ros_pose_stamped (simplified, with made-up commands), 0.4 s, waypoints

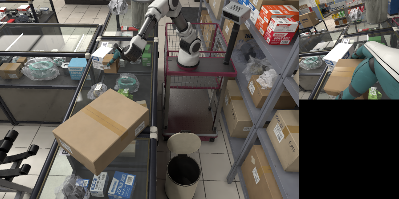R 596 -608 1107, -8 -73 -68, -99 11 0, 87, tips 15 -4 125, 21 99 126, 3 96 126, -13 97 122. Camera 1683 -345 1822, -73 -2 -69, -3 100 0
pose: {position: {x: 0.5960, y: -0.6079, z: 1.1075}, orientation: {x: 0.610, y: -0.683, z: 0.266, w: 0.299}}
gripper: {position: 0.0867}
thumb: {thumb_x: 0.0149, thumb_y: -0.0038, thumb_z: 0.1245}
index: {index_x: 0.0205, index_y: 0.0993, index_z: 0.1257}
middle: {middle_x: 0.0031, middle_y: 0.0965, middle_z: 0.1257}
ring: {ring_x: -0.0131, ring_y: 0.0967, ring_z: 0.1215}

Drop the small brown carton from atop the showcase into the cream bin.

pose: {position: {x: 0.6019, y: -0.5861, z: 1.1192}, orientation: {x: 0.617, y: -0.678, z: 0.271, w: 0.293}}
gripper: {position: 0.0720}
thumb: {thumb_x: 0.0153, thumb_y: 0.0179, thumb_z: 0.1265}
index: {index_x: 0.0202, index_y: 0.0905, index_z: 0.1279}
middle: {middle_x: 0.0040, middle_y: 0.0855, middle_z: 0.1255}
ring: {ring_x: -0.0124, ring_y: 0.0906, ring_z: 0.1222}
